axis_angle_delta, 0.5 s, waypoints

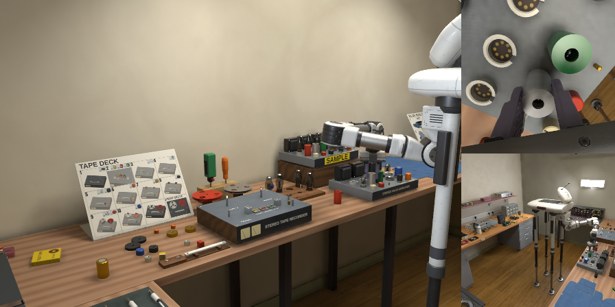R 607 -138 91, 0 0 -100, -75 -66 0, 32. Base. Camera -560 1444 610, 81 -55 -21, -57 -82 -3

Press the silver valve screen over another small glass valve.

position: 0.0 0.0 0.2; rotation: -0.61 0.63 -0.48 0.1; gripper: 4.2
base: 0.0 0.0 0.0
